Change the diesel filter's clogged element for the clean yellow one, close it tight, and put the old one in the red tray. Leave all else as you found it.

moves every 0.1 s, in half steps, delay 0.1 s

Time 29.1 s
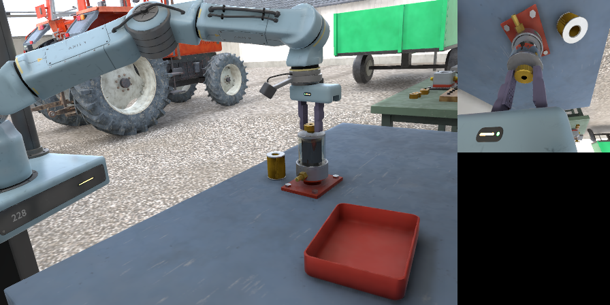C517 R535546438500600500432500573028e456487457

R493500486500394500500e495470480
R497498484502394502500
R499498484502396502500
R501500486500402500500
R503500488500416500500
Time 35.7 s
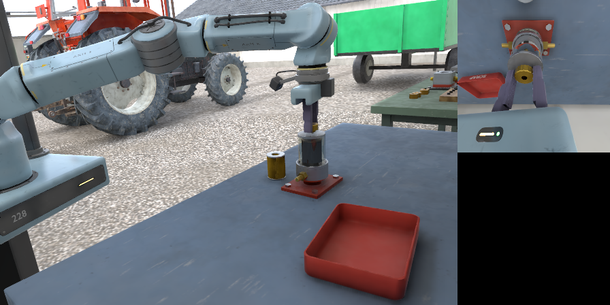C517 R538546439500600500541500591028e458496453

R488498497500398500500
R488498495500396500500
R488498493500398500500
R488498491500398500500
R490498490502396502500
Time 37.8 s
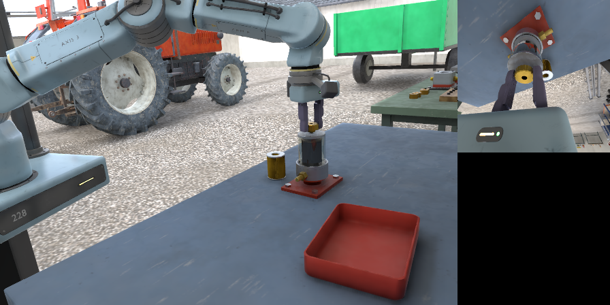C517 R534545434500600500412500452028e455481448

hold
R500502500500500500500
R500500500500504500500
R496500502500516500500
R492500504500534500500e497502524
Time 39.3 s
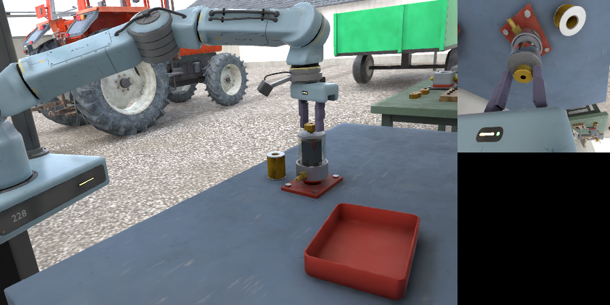C517 R535545439500600500462500593037e456491459

R512500501500584500500
R514502499498586500500
R514500495500594500500
R512500493500598500500
R510500490500598500500
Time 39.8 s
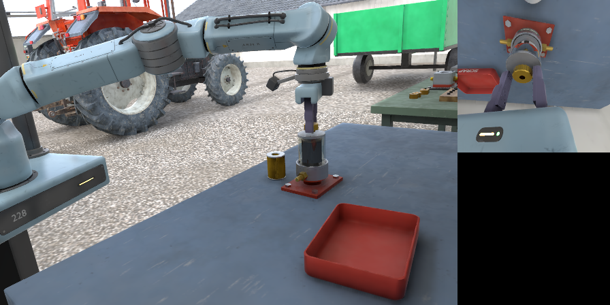C517 R539545439500600500546500589037e459497454

R508502490500598500500
R507500486500600500500
R505500484500598500500
R503500484498602500500
R501500486498602500500
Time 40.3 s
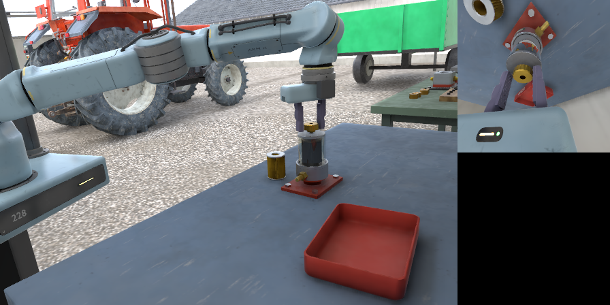C517 R541545436500600500599500515037e461502447

R497502486500604500500
R493500484500608498500
R491498488500610498500
R486500491500610500500
R488500491500592500500e495500526
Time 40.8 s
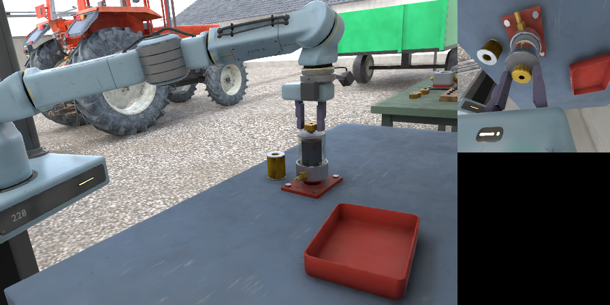C517 R540545432500600500565500424037e460503450

R494500498498546500500e499496512
R498500500500512500500
R500500500500500500500
hold
R500500502500500500496
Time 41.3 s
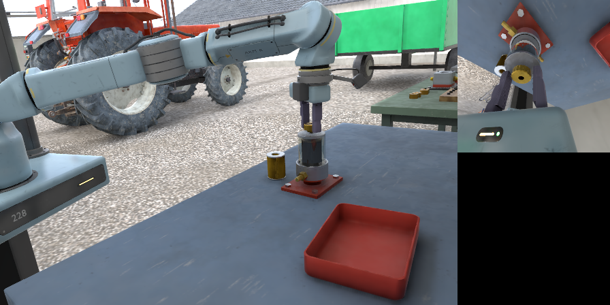C517 R538546431500600500529500404037e460503453

R500500504500500500500
R500500504500500500465
R500500504
hold
hold
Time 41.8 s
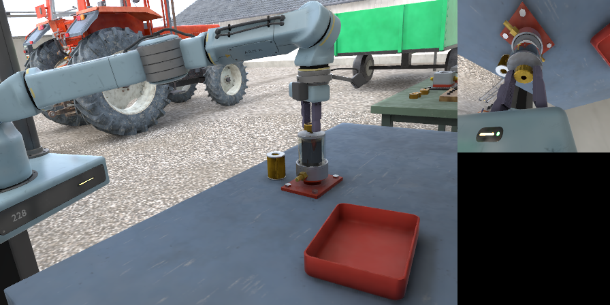C517 R538546432500600500529500404029e460503453

hold
hold
R502500500500478500500
R508500502500436500500
R510500504500404500500
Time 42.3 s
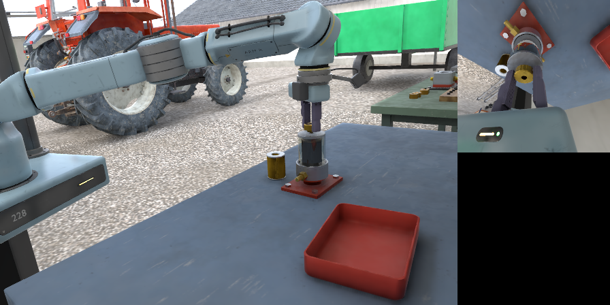C517 R538546432500600500535500406029e460503453

R510500506500394500500
R508500508500394500500
R506500510500396500500
R502500510502398500500
R500500510502398500500
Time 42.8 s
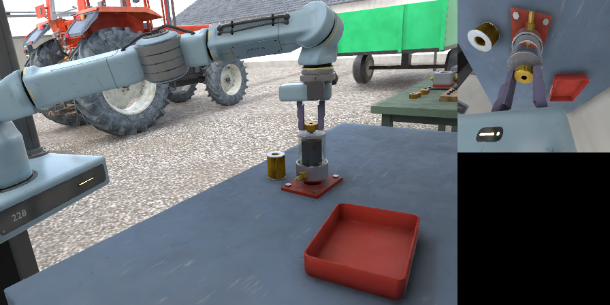C517 R541545435500600500597500475029e460501449

R498500510500398502500
R496500510500402502500e494484506
R494500508500402500500
R492500506500402500500
R490500506500402502500
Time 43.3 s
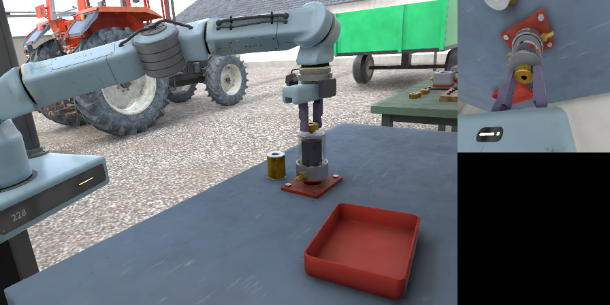C517 R540545438500600500576500564029e459497451

R488500503500400500500
R488498501500398500500
R488498497500398502500
R488498495500398500500
R488498493500398500500
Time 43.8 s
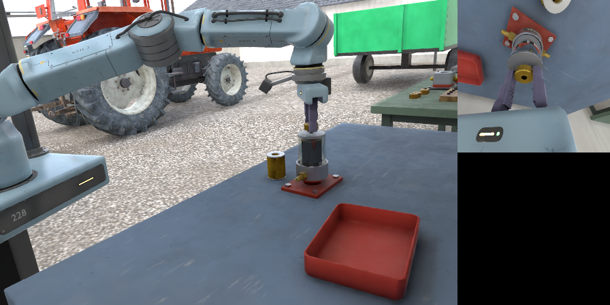C517 R537545439500600500492500600029e457492456

R488496491502398500500
R490496490502398500500
R493496486502394500500e493470480
R495494486502392500500e495470474
R497494484500394500500e499478476
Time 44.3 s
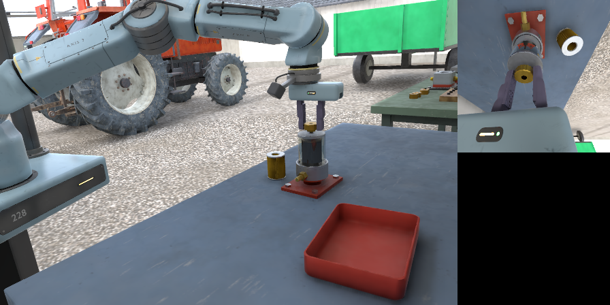C517 R534545437500600500412500548029e455484455

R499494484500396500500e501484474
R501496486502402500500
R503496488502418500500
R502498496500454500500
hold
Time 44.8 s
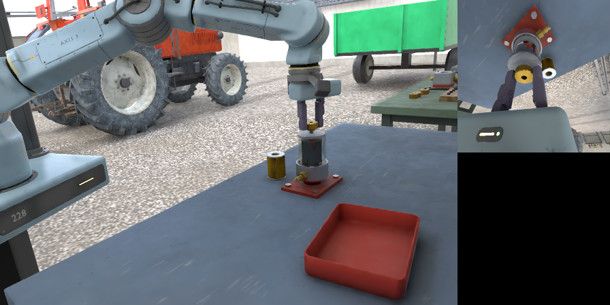C517 R534544433500600500409500458029e455480448

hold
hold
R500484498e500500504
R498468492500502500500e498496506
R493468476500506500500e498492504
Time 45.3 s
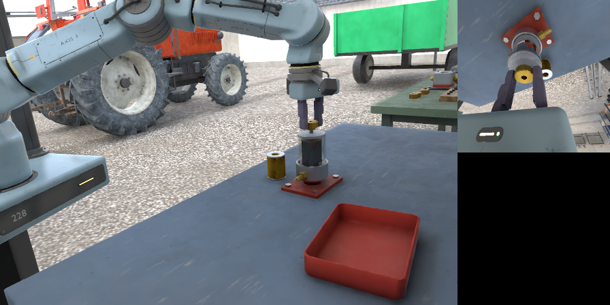C517 R534543433500600500412500453029e454480449

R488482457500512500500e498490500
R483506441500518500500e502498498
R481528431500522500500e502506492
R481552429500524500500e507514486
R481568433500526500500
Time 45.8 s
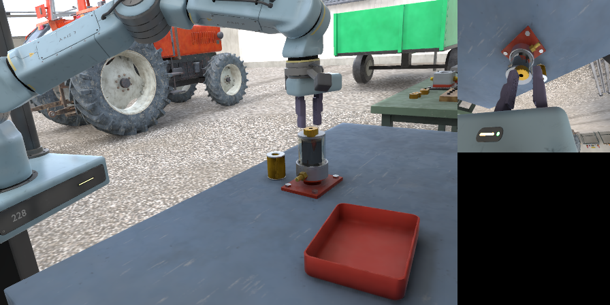C517 R530542421500600500406500465020e454479448

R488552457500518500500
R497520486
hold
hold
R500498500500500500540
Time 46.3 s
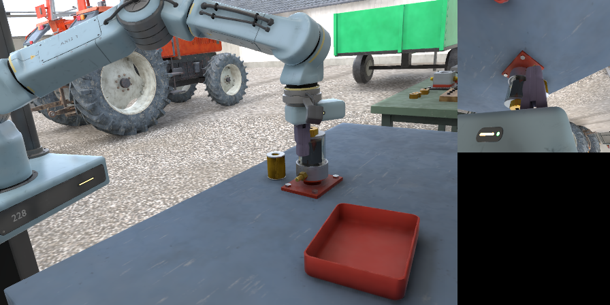C517 R528551412500600500403500477000e456482446

R500484504500502500500
R502468510500506500500
R505452520500508500500
R505440528500510500500
R505446534500510500500
